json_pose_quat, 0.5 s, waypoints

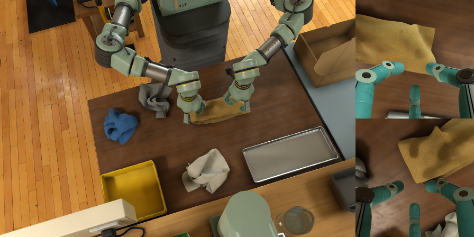R 534 -142 877, 0 0 -100, 88 47 0, 39, tips 0 -28 147, 24 14 146, -24 14 147. L 541 60 866, 0 0 -100, -67 74 0, 40, tips 0 28 146, 24 -14 146, -24 -14 147. Base. Camera 1037 -252 1953, -42 5 -91, 27 96 -7
{"right": {"position": [0.534, -0.142, 0.877], "rotation": [0.001, 0.513, 0.858, 0.000], "gripper": 0.039, "thumb": [0.000, -0.028, 0.147], "index": [0.024, 0.014, 0.146], "middle": [-0.024, 0.014, 0.147]}, "left": {"position": [0.541, 0.060, 0.866], "rotation": [0.000, -0.361, 0.933, 0.002], "gripper": 0.040, "thumb": [0.000, 0.028, 0.146], "index": [0.024, -0.014, 0.146], "middle": [-0.024, -0.014, 0.147]}, "base": [0.000, 0.000, 0.000]}

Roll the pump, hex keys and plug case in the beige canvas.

{"right": {"position": [0.543, -0.122, 0.867], "rotation": [-0.001, 0.613, 0.790, 0.000], "gripper": 0.040, "thumb": [0.000, -0.028, 0.146], "index": [0.024, 0.014, 0.147]}, "left": {"position": [0.548, 0.066, 0.862], "rotation": [0.001, -0.544, 0.839, 0.001], "index": [0.024, -0.014, 0.147], "middle": [-0.025, -0.014, 0.147]}}
